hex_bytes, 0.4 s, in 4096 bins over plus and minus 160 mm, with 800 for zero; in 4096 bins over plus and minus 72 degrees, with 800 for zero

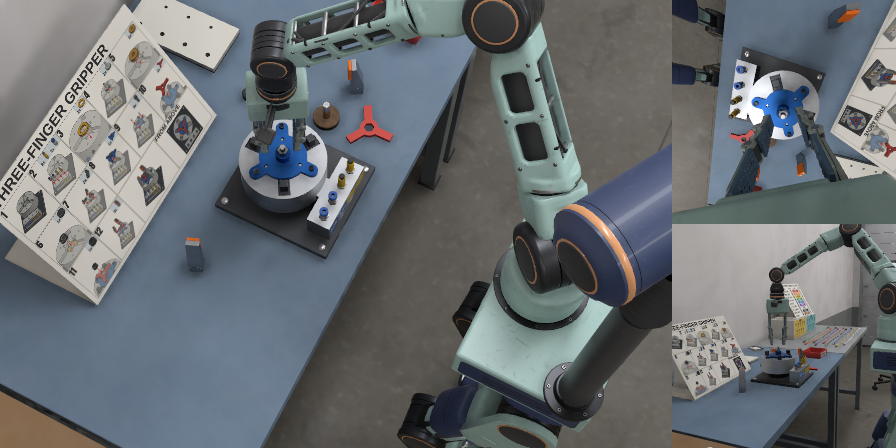R -77 1675 868, 0 100 0, -100 0 -8, 41. Base. Camera 1849, 1 92 39, 100 -1 0

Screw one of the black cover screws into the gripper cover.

8F39F186F8007FD6F7D0F800800800
